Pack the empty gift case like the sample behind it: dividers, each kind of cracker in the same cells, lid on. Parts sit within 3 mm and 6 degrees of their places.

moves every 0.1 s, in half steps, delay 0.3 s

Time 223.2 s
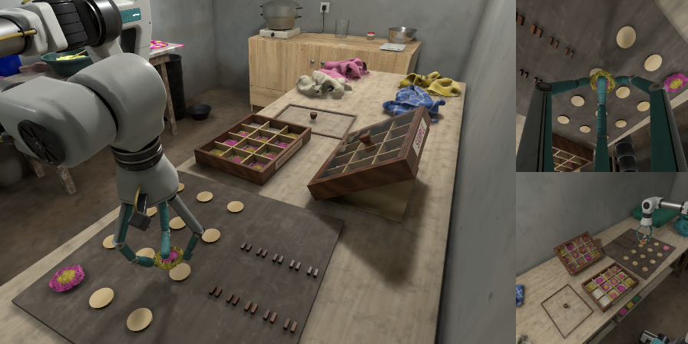C533 R465599347498599510406495534054t500467699i531517700m527485666e379522363

R547486643488500496500e552486504
R547486641488500498500e564478508
R547486641486500498500
R547486641486500498500
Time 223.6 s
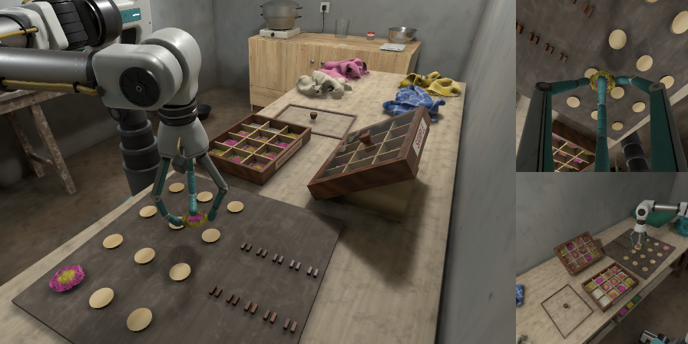C533 R473597369499600502406499534054t500467699i531517700m527485666e385520364

R545488642488500498500
R545488640488500498500
R545488642488500496500e610476537
R545486642486500496500
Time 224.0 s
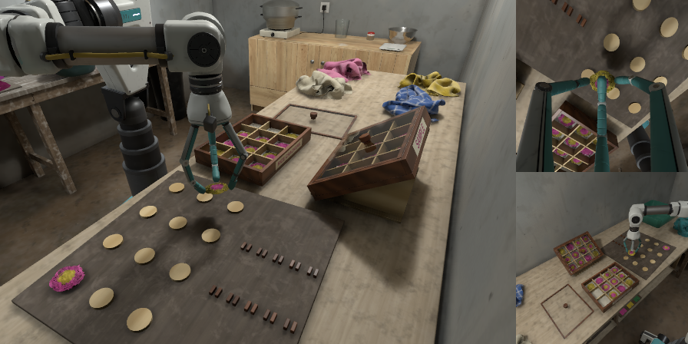C533 R481595391501600494406502534054t500467699i531517700m527485666e399516366

R547486641486500496500
R547486641486500498500
R547486641486500498500
R547488641486500498500
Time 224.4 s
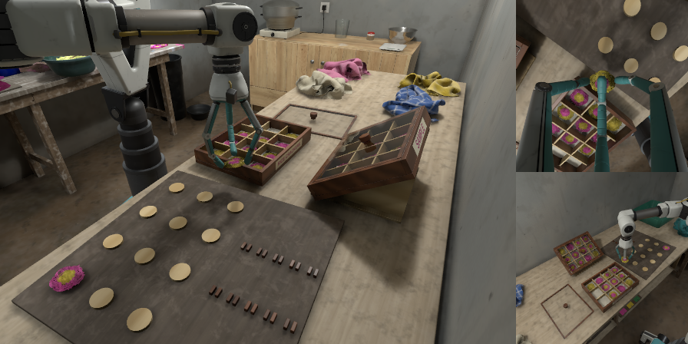C533 R488594411502599488406506534054t500467699i531517700m527485666e413513370

R545488640486500496500e617478597
R545488640486500496500e613478608
R545486640486500496500e607476619
R545488640486500496500e600486624
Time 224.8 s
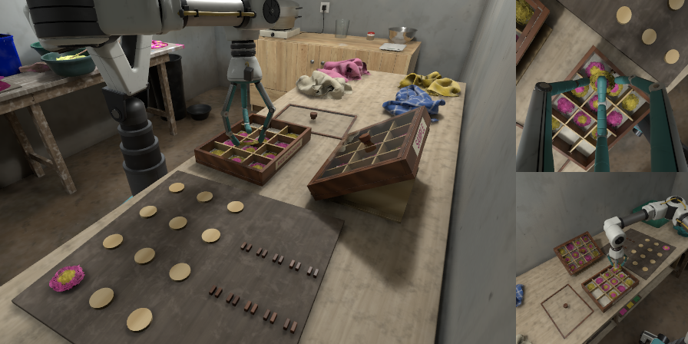C533 R497592435503598479406510534054t500467699i531517700m527485666e439508387

R547488641486500496500e593488633
R546490638488500496500
R543500628488500496500
R536514611490500497500
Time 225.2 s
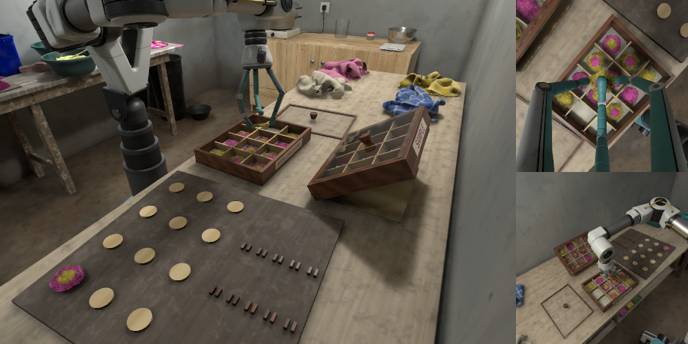C533 R505590457505596471407514533054t500467699i531517700m527485666e456505407

R523530576492500499500
R512538542
R504530517
R501518504
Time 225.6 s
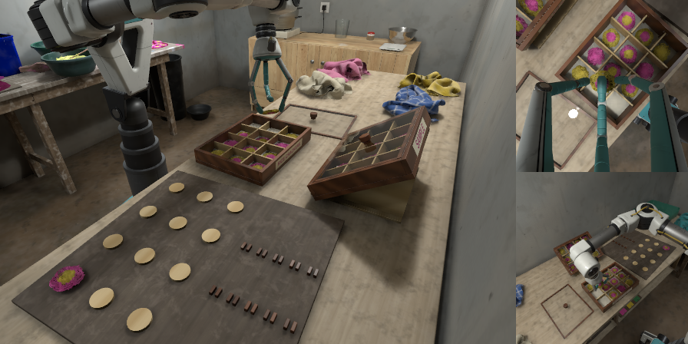C533 R512590477506594465407518532054t500467699i531517700m527485666e467506427

hold
R498502502
hold
hold
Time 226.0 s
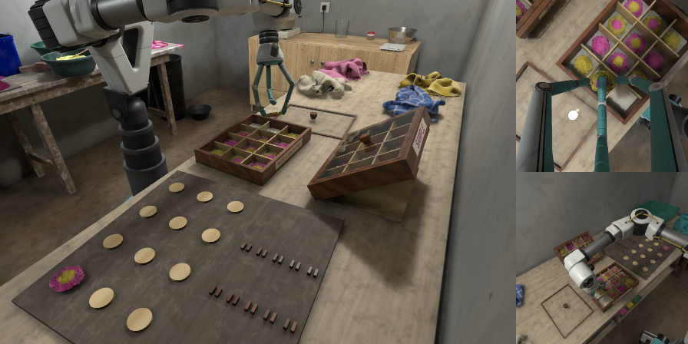C533 R513595480506593464407518532054t500467699i531517700m527485666e468508429

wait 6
R498500502
hold
hold
R500508502
R500520502498500500500
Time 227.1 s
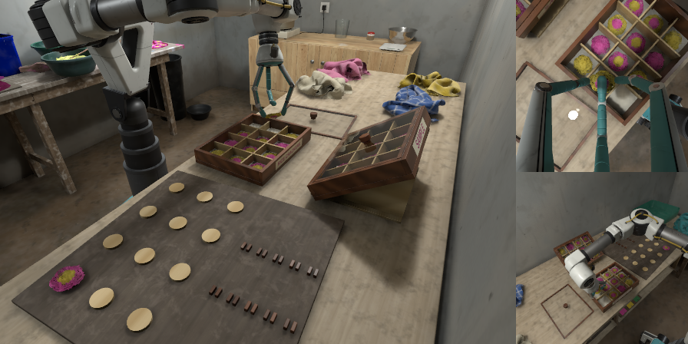C533 R513595480506593464407518532054t500467699i531517700m527485666e468508429

R499532504
R499538504
R499538504
R499534504
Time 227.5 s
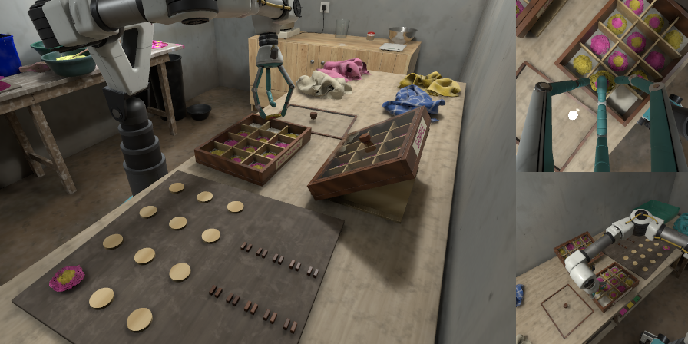C533 R513597479506593464407518532054t500467699i531517700m527485666e468510429

R497530504
R498524502
R500514502
R500506502
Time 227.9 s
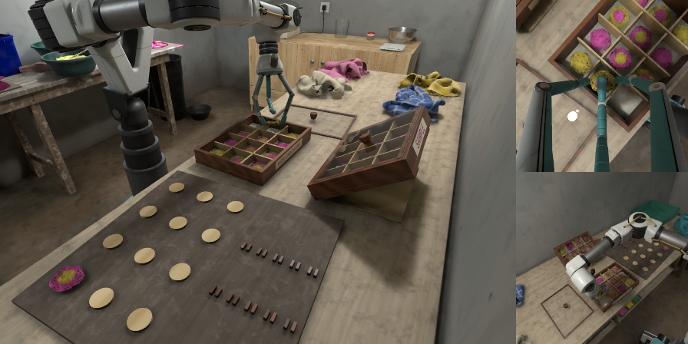C533 R513603480506593463407518532054t500467699i531517700m527485666e469512430

hold
hold
hold
Rt500496500i504502500
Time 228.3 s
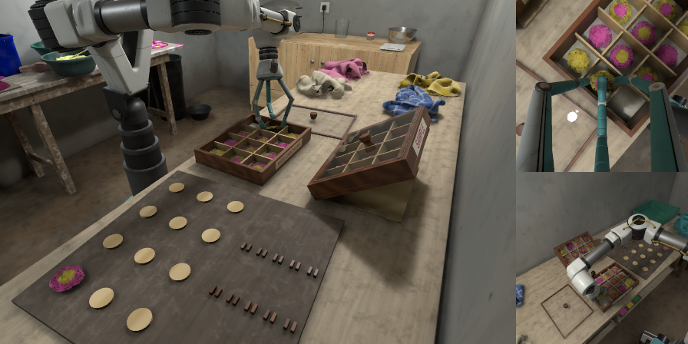C533 R513606480506593463407518532054t500467699i531517700m527485666e469514430

Rt500494500i505503500
Rt500494500i506503500
Rt500498500i502501500
Rt500501500i499500500
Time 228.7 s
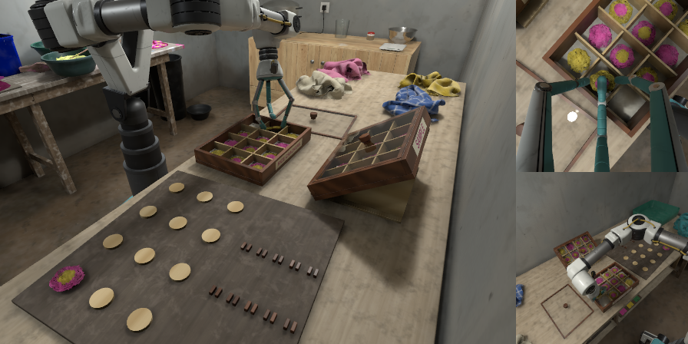C533 R513606480506593463407518531056t500464699i533518700m527485666e469514430

hold
hold
Ri499500499
hold
